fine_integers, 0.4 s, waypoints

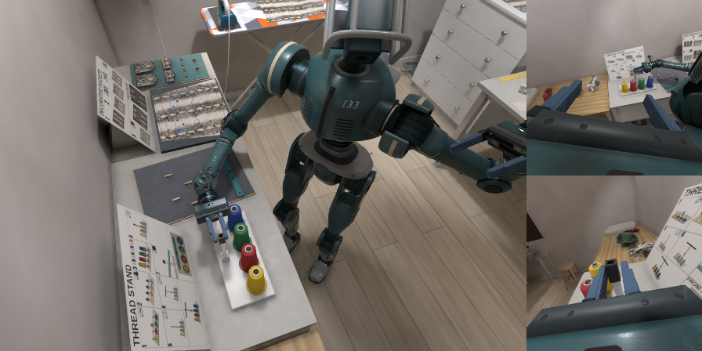R 548 -73 176, 50 86 -8, 86 -50 0, 24. L 172 386 550, 78 -54 -33, -63 -68 -38, 110. Base. Camera 830 314 1080, -48 -38 -79, -63 77 1
54758,-7288,17578,-16617,-9495,-15299,2434,17170,38557,54964,21602,-12059,17527,11000,0,0,0

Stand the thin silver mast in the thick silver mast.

54698,-7260,17580,-16581,-9556,-15347,3447,17194,38557,54960,21603,-12058,17524,11000,-6,-4,1
